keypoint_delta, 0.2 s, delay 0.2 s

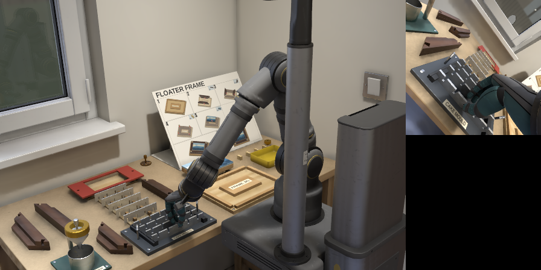R -96 704 1149, 2 100 7, -67 -3 74, 12, tips 13 27 105, 18 52 105, 4 52 105. Base. Camera 749, -1 36 93, 100 4 0

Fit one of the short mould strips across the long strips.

R444480558499501496494500504t500500500i500500500m500500500 B500500500
